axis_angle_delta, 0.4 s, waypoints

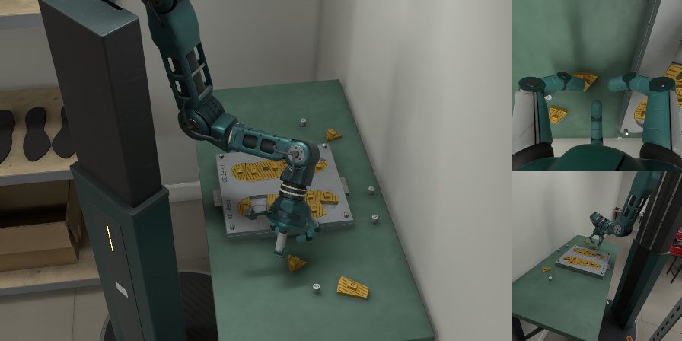R 95 -343 58, 0 1 -100, 93 37 1, 38, tips 0 -27 136, 24 14 136, -24 14 136. Base. Camera -733 -1008 1339, 52 49 -70, 68 -73 0

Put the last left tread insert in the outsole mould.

position: -0.4 -3.0 -1.9; rotation: -0.48 0.13 0.87 1.3; gripper: 3.8; thumb: 0.0 0.0 0.0; index: 0.0 0.0 0.0; middle: 0.0 0.0 0.0
base: 0.0 0.0 0.0
